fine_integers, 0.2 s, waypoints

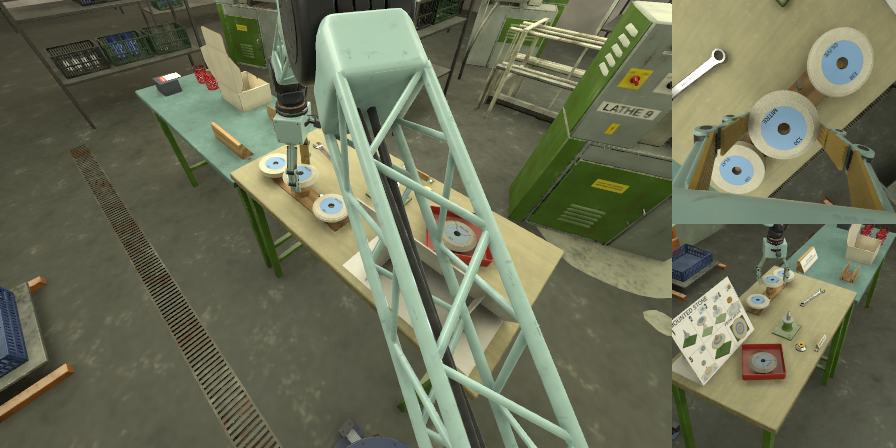R 469 888 93, 0 0 -100, -82 -57 0, 126. Camera 34 265 725, 45 45 -77, 71 -70 0
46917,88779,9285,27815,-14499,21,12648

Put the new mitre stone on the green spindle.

47983,87590,13785,27941,-14254,22,11793
